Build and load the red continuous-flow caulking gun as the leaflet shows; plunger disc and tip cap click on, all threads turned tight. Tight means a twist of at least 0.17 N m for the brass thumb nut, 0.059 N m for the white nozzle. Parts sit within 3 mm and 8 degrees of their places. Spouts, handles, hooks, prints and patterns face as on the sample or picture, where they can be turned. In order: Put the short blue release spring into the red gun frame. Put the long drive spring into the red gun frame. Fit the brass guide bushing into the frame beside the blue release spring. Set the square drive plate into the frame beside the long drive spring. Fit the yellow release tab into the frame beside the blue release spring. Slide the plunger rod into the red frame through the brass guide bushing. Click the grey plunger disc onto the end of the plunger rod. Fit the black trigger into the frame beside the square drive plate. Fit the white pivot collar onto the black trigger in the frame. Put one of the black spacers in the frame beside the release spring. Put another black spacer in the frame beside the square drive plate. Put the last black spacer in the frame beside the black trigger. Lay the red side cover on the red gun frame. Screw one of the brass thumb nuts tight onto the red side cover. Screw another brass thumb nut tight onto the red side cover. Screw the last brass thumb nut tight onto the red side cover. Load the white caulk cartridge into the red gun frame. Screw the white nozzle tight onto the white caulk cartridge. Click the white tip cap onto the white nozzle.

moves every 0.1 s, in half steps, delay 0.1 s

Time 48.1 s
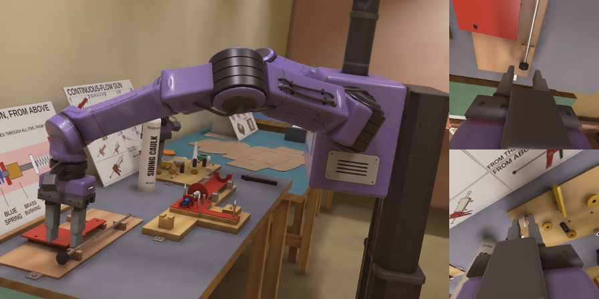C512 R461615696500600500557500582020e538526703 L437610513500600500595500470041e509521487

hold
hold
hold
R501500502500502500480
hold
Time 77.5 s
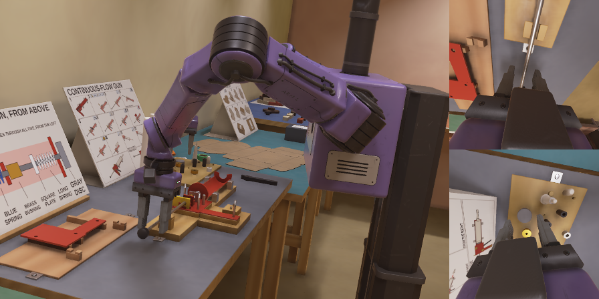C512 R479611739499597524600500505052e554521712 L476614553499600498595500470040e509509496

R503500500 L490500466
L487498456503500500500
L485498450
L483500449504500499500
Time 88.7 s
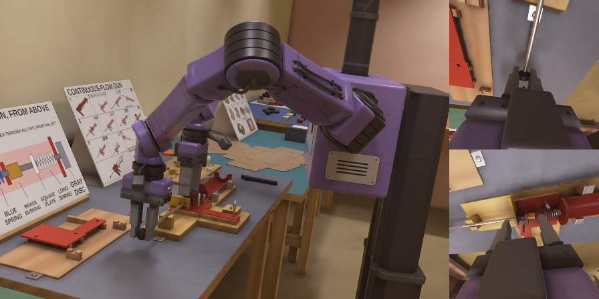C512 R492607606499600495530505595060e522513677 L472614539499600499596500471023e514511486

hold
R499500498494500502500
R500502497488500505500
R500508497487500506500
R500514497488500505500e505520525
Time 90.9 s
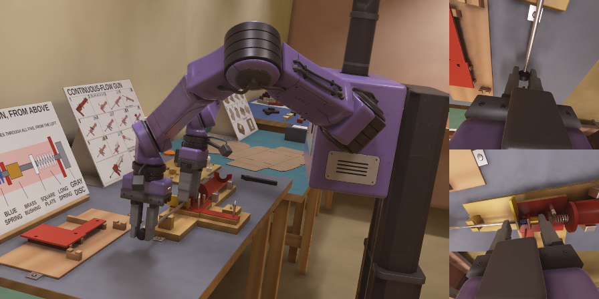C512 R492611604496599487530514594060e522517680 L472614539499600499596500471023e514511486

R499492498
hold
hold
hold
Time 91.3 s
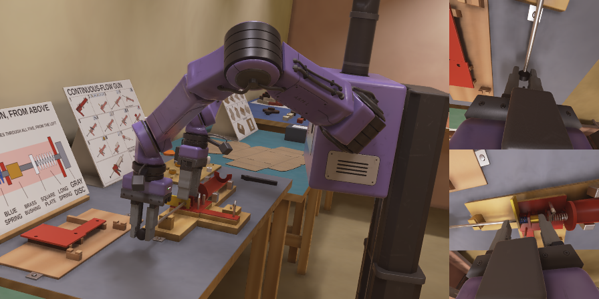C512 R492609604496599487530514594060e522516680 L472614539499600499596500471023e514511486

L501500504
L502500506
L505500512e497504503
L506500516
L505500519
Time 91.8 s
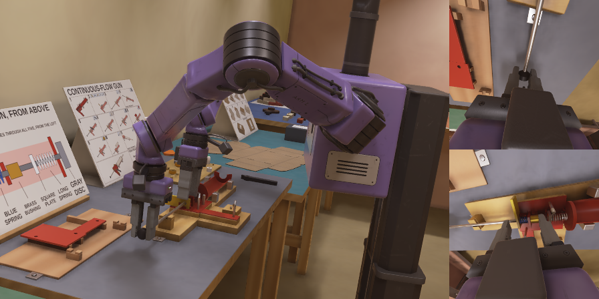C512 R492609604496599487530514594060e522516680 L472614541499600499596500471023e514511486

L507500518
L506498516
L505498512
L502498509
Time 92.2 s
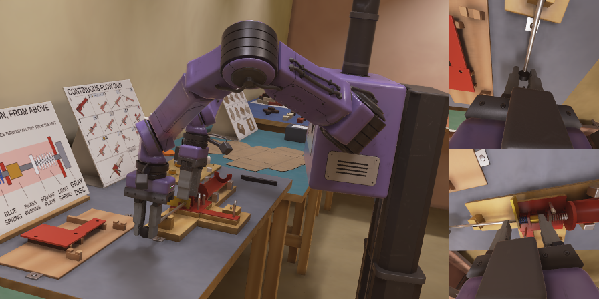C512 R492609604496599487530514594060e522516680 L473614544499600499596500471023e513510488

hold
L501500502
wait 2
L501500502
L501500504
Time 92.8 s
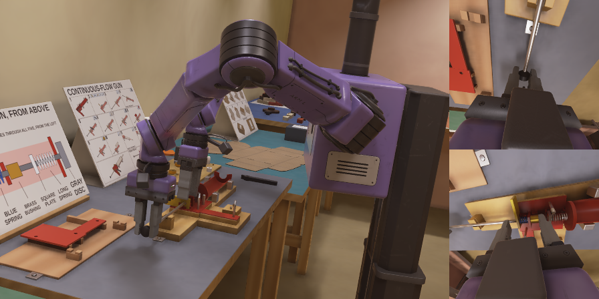C512 R492609604496599487530514594060e522516680 L473614544499600499596500471023e513510489

L503500510
L503498513
L505498512
L503498510
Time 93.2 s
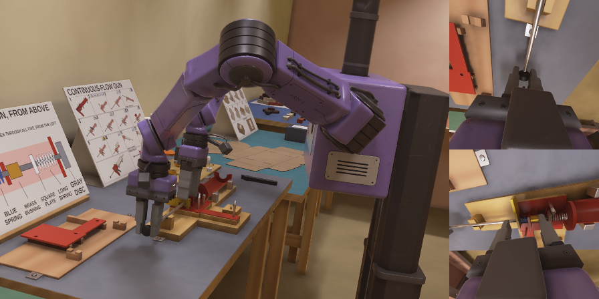C512 R492609604496599487530514594060e522516680 L474614546499600499596500471023e512510490

L502500506
hold
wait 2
L501498504
L503498510
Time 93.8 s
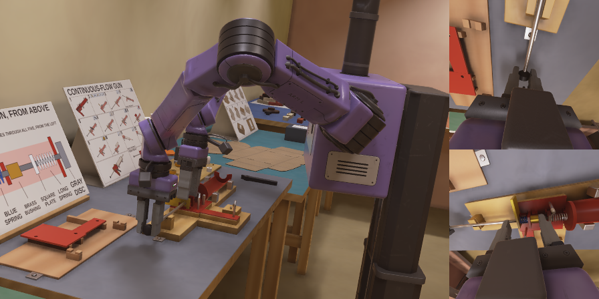C512 R492609604496599487530514594060e522516680 L474614547499600499596500471023e512510491

L505500519
L508500525
L510500528
L510500528
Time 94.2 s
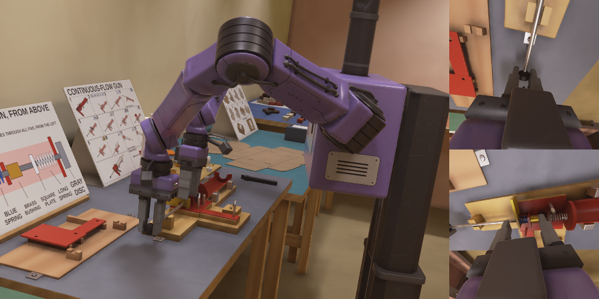C512 R492609604496599487530514594060e522516680 L475614549499600499596500471023e511509493

L509500526e492502512
L508500525
L507500520
L507500520
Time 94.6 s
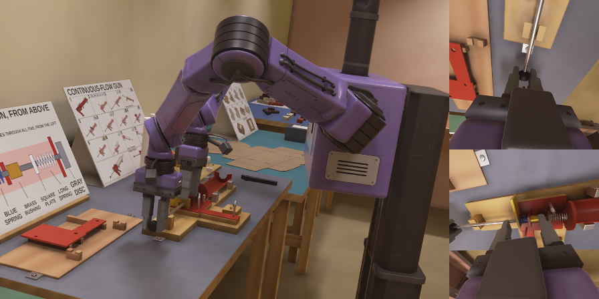C512 R492609604496599487530514594060e522516680 L476614554499600499596500471023e509509496

L507500518
L504500515
hold
hold
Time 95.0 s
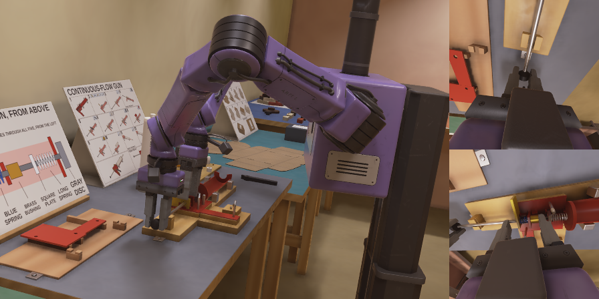C512 R492609604496599487530514594060e522516680 L477614557499600499596500471023e508509498

hold
R501498502
R501494502
R501482504
R501470507e511490514
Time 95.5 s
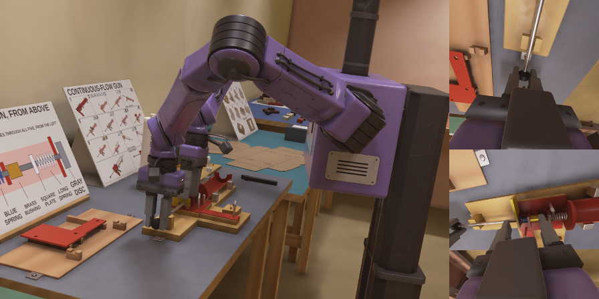C512 R492609605496599487530514594060e522516680 L477614558499600500596500471023e508509498

R501458520e520486525
R499456537502504499500e528484534
R493460570503512500500e542482551
R490470597506522501500e554484562
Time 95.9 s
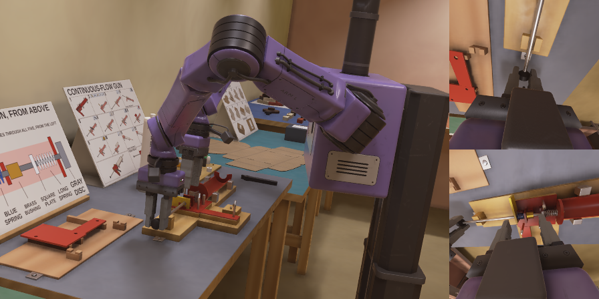C512 R492602608495599487531514594060e525513684 L477614558499600500596500471023e508509498

R487482620507532499500e562490568
R488490630510540500492e565494566
R486494634510544500500e565500563
R486496636511544501500e567502559
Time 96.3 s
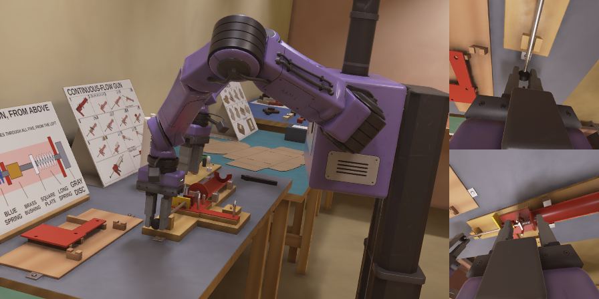C512 R490599628493599492548510587052e535511695 L477614558499600499596500471023e508509498

R486498639511544501500e566508554
R485500642511546501500e565508547
R484502643512546498500e560516544
R484502643512546498500
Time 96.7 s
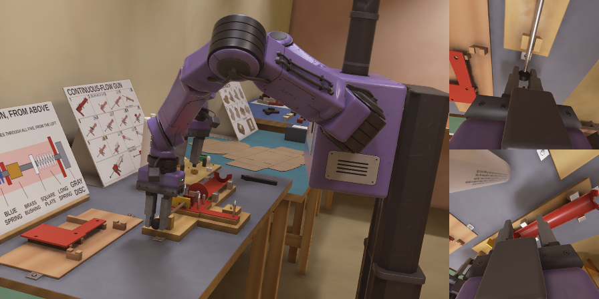C512 R487598652491600499569506572052e547512705 L477614558499600500596500471023e508509498

R485504645513546500500
R485504645511548501500
R485506645511548501500e540520524
R485508645513546500500e531520519
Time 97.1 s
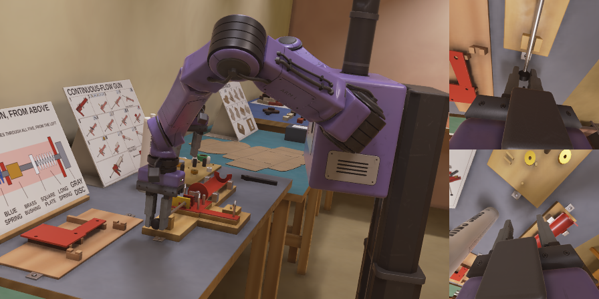C512 R485599676493599507586503551052e556515711 L477614558499600500596500471023e508509498

R485510642513546500500e521518513
R486510639513544500500e512514508
R486512636511544501500
R486514634511544501500
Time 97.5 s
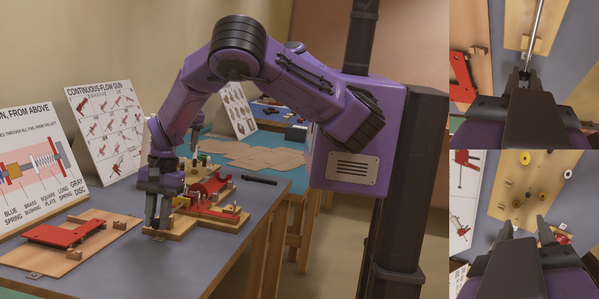C512 R482600700496599515596500527052e561519714 L477614558499600500596500471023e508509498

R487518635511544501500
R486522634511544501500e475512495
R487530628511540501500
R488538617510534500500
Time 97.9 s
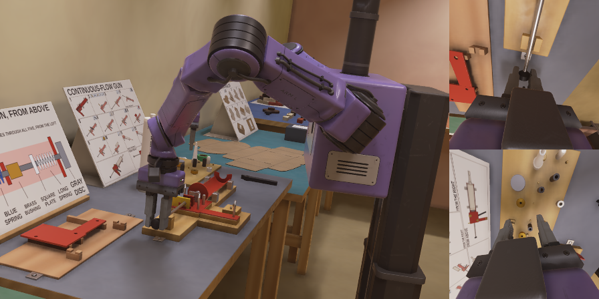C512 R480604723500598521600499501052e559520713 L477614558499600499596500471023e508509498

R490538589507522499500
R493532560506512501500
R494520531
R499508514
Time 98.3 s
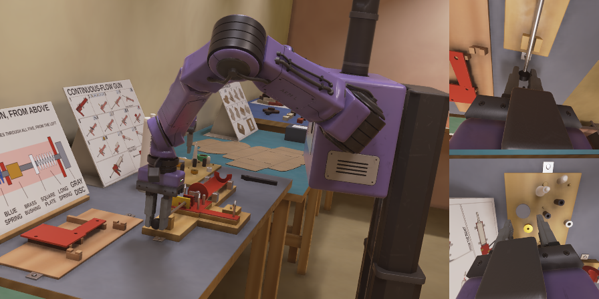C512 R479610737504597524599499488052e553523712 L477614558500600499596500471023e508509498

hold
hold
hold
R500508500
R500518500498502501500
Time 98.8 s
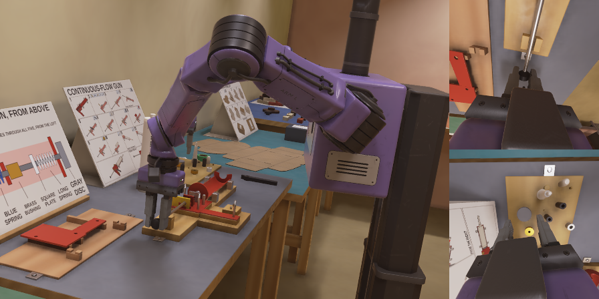C512 R479610738503597525599500488052e553523712 L477614558499600499596500471023e508509498

R501532502
R501542502
R500544500
R500538500e493516498
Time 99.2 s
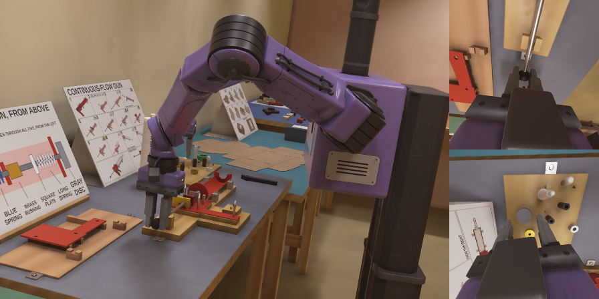C512 R479615738503597524599500487052e551525711 L477614558499600499596500471023e508509498

R500526500e494514499
R500514500e498510501
R500506500
hold
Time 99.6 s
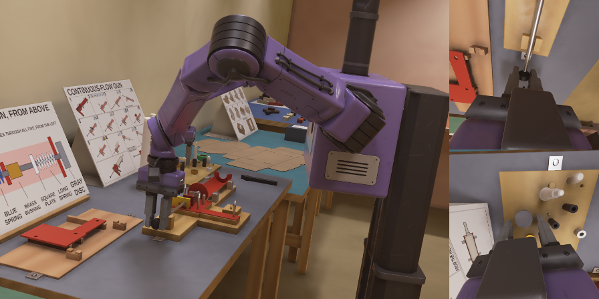C512 R479620738503597524599500487052e550527711 L477614558499600499596500471023e508509498

hold
R500500500500500500460
R500500500500500500460
R500500500500500500460
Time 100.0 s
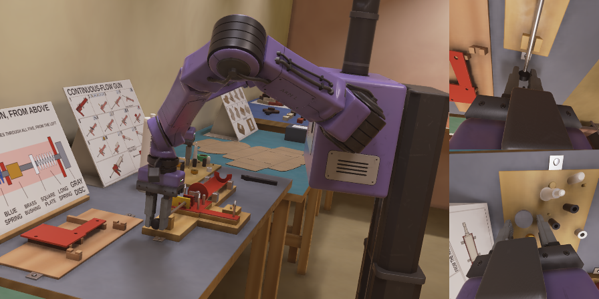C512 R479621738503597524599500487040e550527711 L477614558499600500596500471023e508509498

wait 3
R502492499
R502482496
R504466486498500501500
R507454474491500502500
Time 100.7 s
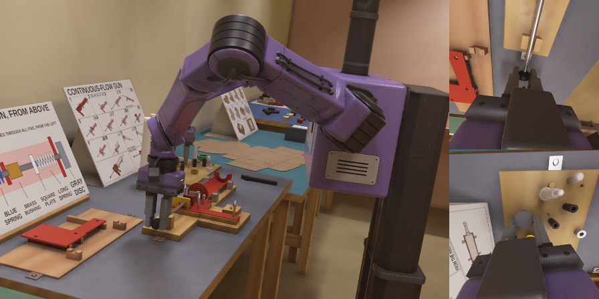C512 R479619738503597524599500487036e550527711 L477614558499600499596500471023e508509498

R510448450483502504500
R516450432473502505500
R520458418464504507500e558502522
R522466411460504508500e560512523
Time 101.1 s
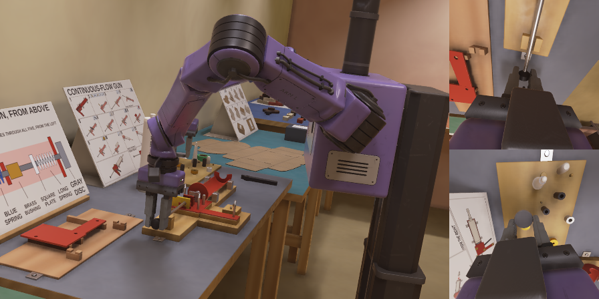C512 R480611731501599516599502486036e556524713 L477614558499600499596500471023e508509498

R523472408457504507500e556520521
R523476406457504507500
R523480403455504509500
R524482400455504509500
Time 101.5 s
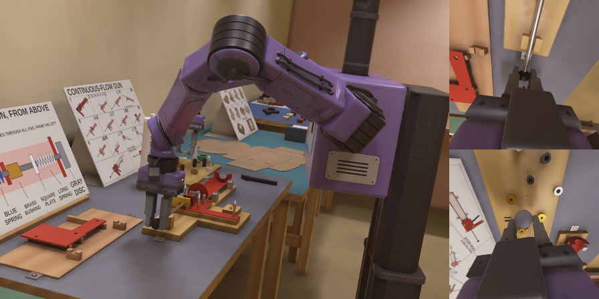C512 R484606716496600493599503484036e566526717 L477614558499600499596500471023e508509498

R524484400454504510500
R524486400455504509500
R522486401455504509500
R522488401455504509500
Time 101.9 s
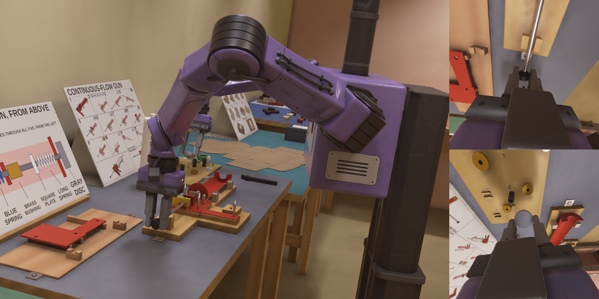C512 R488603699490594468598504480036e575531719 L477614558499600499596500471023e508509498

R523490403455504509500
R523492403454504510500
R525494401454504510500
R524496400454504510500
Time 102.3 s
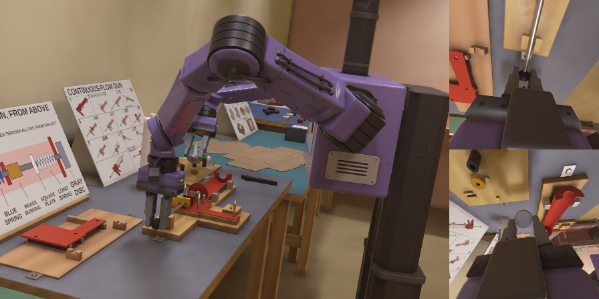C512 R492602683484582445597504477036e582538720 L477614558499600499596500471023e508509498

R524498400455504509500
R524500400455504509500
R522502401456504510500
R522504401456504510500
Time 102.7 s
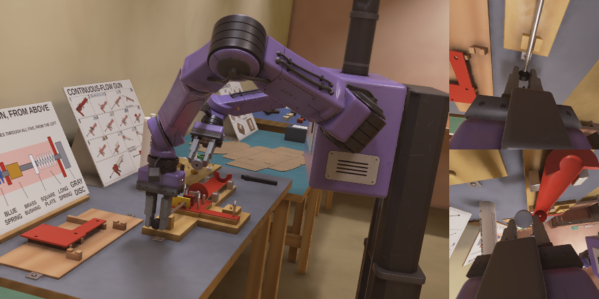C512 R496601665479564426597503475036e587543720 L477614558499600499596500471023e508509498

R522508404456504510500
R520514405456504510500
R518524412460504508500e426458502
R513536419467504507500e408468496 Le500502497
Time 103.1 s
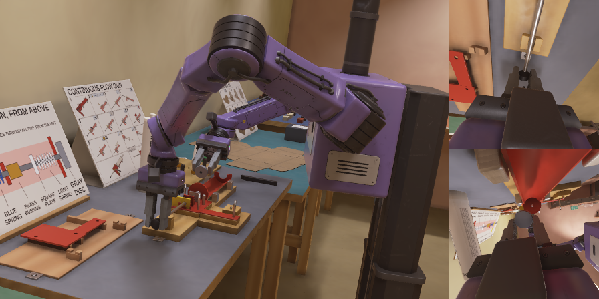C512 R499602649474541413596502472036e585542720 L477614558499600499596500471023e508509498

R509540435475504505500
R506536451484502503500
R504524473
hold
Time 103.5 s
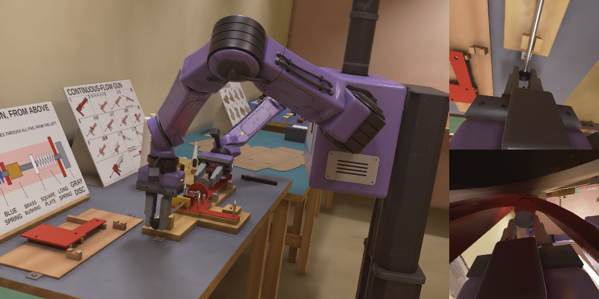C512 R501607636472525408596500471036e571538719 L477614558499600500596500470023e508509498

hold
hold
R499502496
R497502490
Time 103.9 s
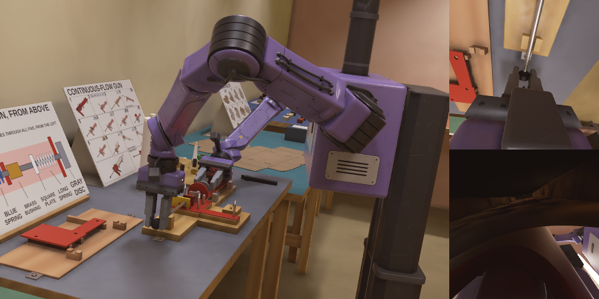C512 R501609635471524407596500470036e569538719 L477614558499600499596500471023e508509498

R495504481503500500500
R494506477
R494504477
R493504480
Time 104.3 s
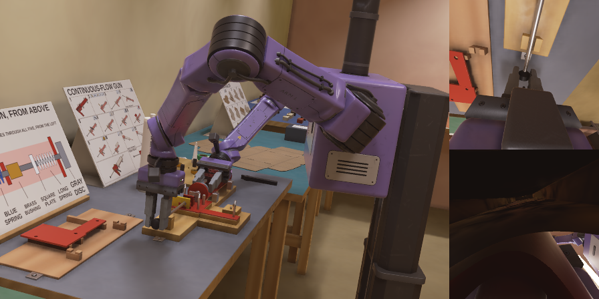C512 R500610632471525408596500470036e567538718 L477614558499600500596500471023e508509498

R494500484
R497500487
R498500491
R499500493
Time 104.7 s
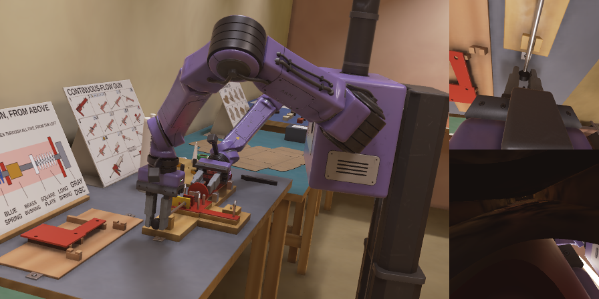C512 R500610629471525408596500470036e564538717 L477614558499600500596500471023e508509498

R499500496
hold
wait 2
R499500498
R499500496 L501500502
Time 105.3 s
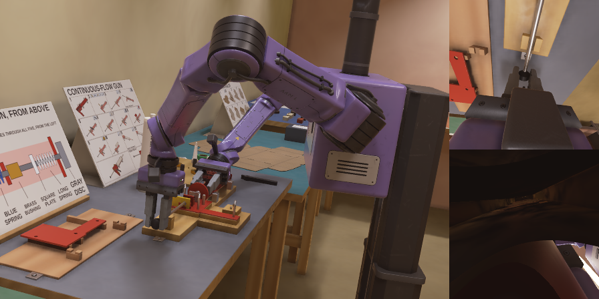C512 R499610629471525408596500470036e563539717 L477614558499600500596500471023e508509498

R498500491 L503500503
R497500490 L504500507
R497500490 L503500510
R497498487 L504500515
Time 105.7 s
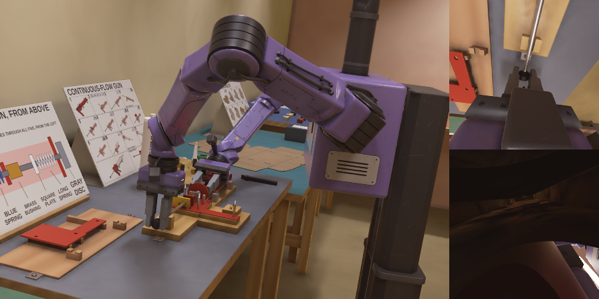C512 R499610628471526408595500470036e562539717 L477614558499600499596500471023e508509498

R496498483 L505500519
R495498481 L507500520
R495498478 L508500525
R494498477
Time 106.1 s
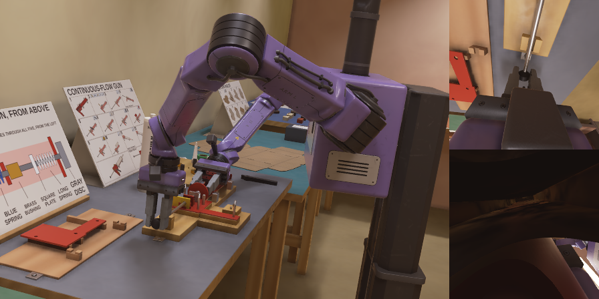C512 R499610628471527408595500470036e562538717 L477614558499600497596500471023e508508500

L508500525
R494498477497500500500
hold
hold
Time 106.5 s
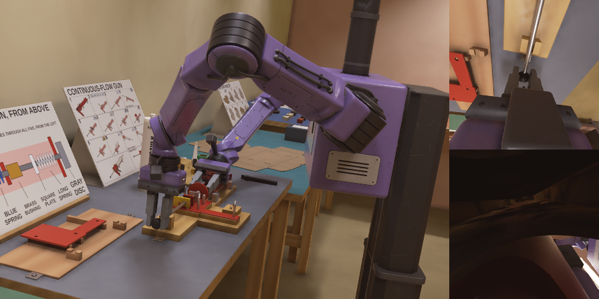C512 R499610627471527408595500470037e562538717 L478614558498600496596500471023e507508501

hold
R496498483 L506500516
R497498487 L505500512
R498498491 L502500506
R500498497 L501500502
R501498502
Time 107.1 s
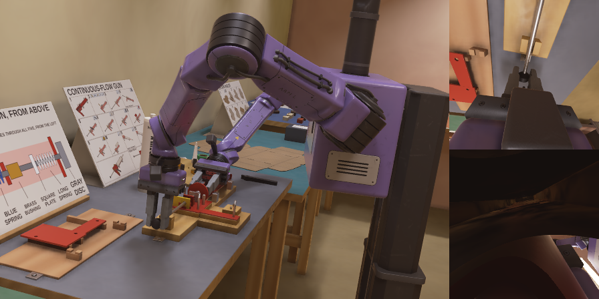C512 R499610627471527408595500470036e562538717 L478614559499600497596500471023e508508500

R504498505
hold
hold
hold
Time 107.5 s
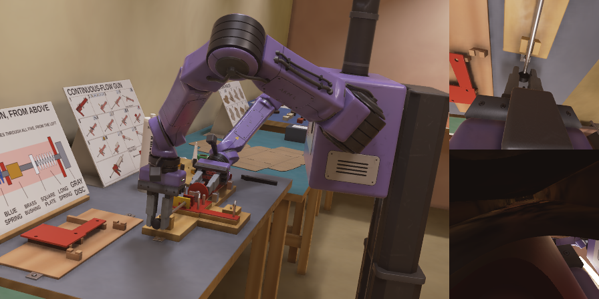C512 R499610627471526408595500470036e563539717 L478614559499600499596500470023e508508499

R500500503
hold
R500500503500500500510 L499500498500500500513
R501500502500500500506
hold
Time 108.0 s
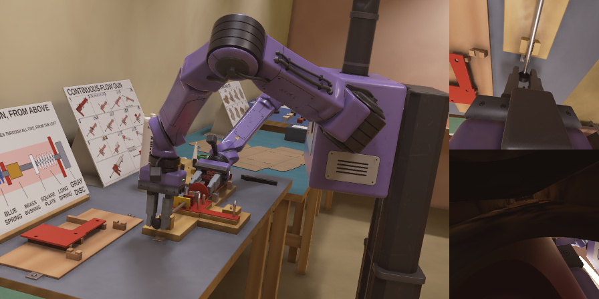C512 R499610628471526408595500470046e563538717 L478614559499600499596500471036e508508499

hold
R500498500 L500498500
R500490503 L500490500
R501478504 L500480500
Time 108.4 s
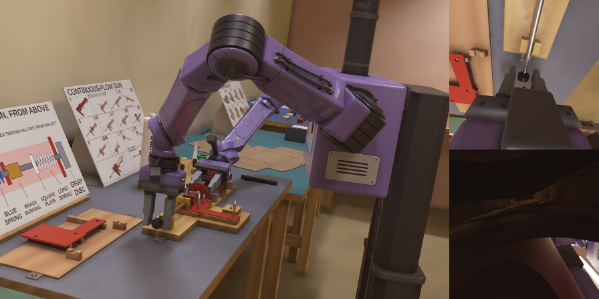C512 R499610628471526408595500470042e563538717 L478614559499600499596500470036e508508499

R506462513501498502500 L499460498500498500500
R513452525503496503500 L496446498500494500500
R523454543507490505500 L488438495500486500500
R530464555511482507500 L478440492500476500500e518478487
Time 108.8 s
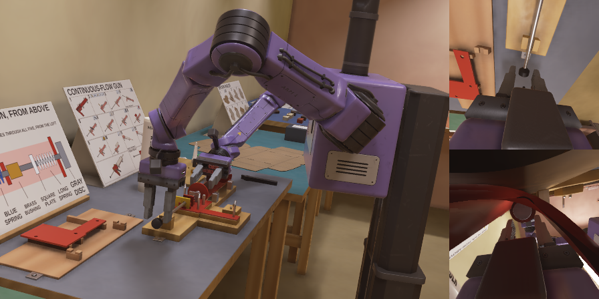C512 R500605630472526408596500471042e568536718 L477609559499600500596501472036e510505498

R536478566518474509500 L467450488500466500500
R539488569522466511491 L457462486500460500500
R539494572525462511500 L452476483500456500500
R541498575526462512500 L448482484500456500540
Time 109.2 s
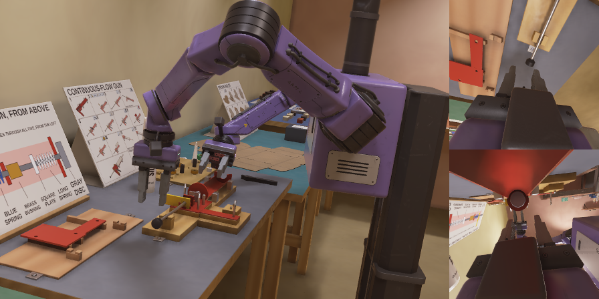C512 R505600639480531407598506481042e582539720 L474600557499600500599501485036e512502497

R543500576526462512500 L446488482500456500540
R545502579527462514500 L445492483500456500540
R545504579527460514500 L445496481500454500526
R542504579527460514500 L444500479500454500500
